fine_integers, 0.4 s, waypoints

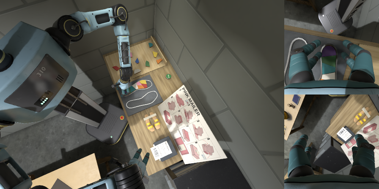R 552 -113 357, 0 0 -100, 0 100 0, 112, tips 19 -66 131, 19 66 131, -19 66 131, -19 -66 131. L 210 243 62, -17 -30 -94, -87 50 0, 53, tips 19 35 131, 19 -34 131, -19 -35 131, -19 35 131. Base. Camera 561 -11 975, -20 30 -93, 89 45 -5
55215,-11293,35746,2,-31385,15,11170,1858,-6585,13115,1857,6569,13122,-1857,6569,13121,-1857,-6570,13121,20957,24269,6170,14147,-24456,2516,5268,1856,3457,13131,1857,-3430,13086,-1857,-3456,13101,-1857,3470,13079,0,0,0

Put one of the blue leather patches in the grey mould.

55139,-11256,35793,-1,-31402,9,11170,1858,-6583,13117,1857,6567,13123,-1857,6567,13123,-1857,-6567,13123,15608,35499,8575,12840,-24006,2895,6436,1856,4057,13131,1857,-4028,13086,-1857,-4055,13101,-1857,3969,13079,6,-9,-6
